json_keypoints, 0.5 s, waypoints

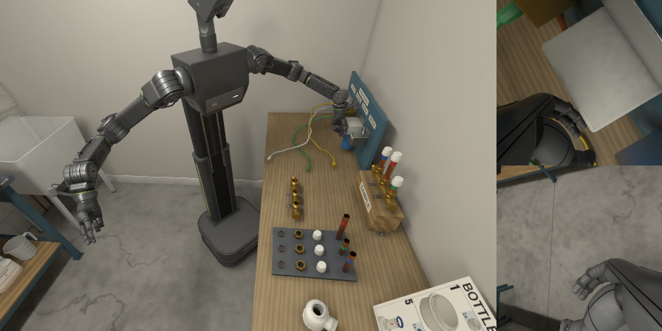R 305 -651 1117, 94 -10 -32, -34 -35 -88, 33, tips 13 16 104, 20 62 105, 6 62 105, -8 34 56, -18 33 50. L 410 547 993, 68 -39 -62, 48 -40 78, 25, tips 12 -21 104, 20 -62 105, 5 -57 105, -8 -34 55, -18 -33 50. Base. Camera 922 -495 1723, -60 45 -66, 63 77 -5
{"right": {"points": [192.4, -638.8, 1155.6, 314.3, -641.7, 1140.2, 296.5, -660.0, 1093.7], "thumb": [12.8, 16.3, 104.1], "index": [19.9, 61.9, 105.1], "middle": [5.6, 62.0, 105.0], "ring": [-8.0, 34.0, 55.6], "little": [-18.2, 33.2, 49.8]}, "left": {"points": [329.2, 594.4, 1067.9, 421.4, 538.1, 1011.0, 399.5, 556.0, 975.7], "thumb": [12.3, -21.4, 104.4], "index": [20.2, -61.6, 105.3], "middle": [5.3, -56.9, 104.9], "ring": [-8.5, -34.0, 55.3], "little": [-18.1, -33.0, 50.0]}, "base": [0.0, 0.0, 0.000]}

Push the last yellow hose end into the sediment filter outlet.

{"right": {"points": [192.3, -639.4, 1154.7, 314.2, -642.2, 1139.4, 296.3, -660.6, 1092.7], "thumb": [12.6, 15.7, 104.1], "index": [20.0, 62.4, 105.2], "middle": [5.7, 62.1, 104.9], "ring": [-8.6, 34.0, 56.9], "little": [-18.1, 33.2, 49.8]}, "left": {"points": [326.5, 590.4, 1068.2, 416.9, 537.0, 1007.4, 399.0, 550.9, 979.4], "thumb": [12.8, -26.4, 104.2], "index": [20.0, -52.3, 105.2], "middle": [5.0, -51.8, 104.7], "ring": [-8.5, -33.9, 55.3], "little": [-17.7, -33.2, 49.4]}, "base": [-0.1, -0.2, -0.001]}
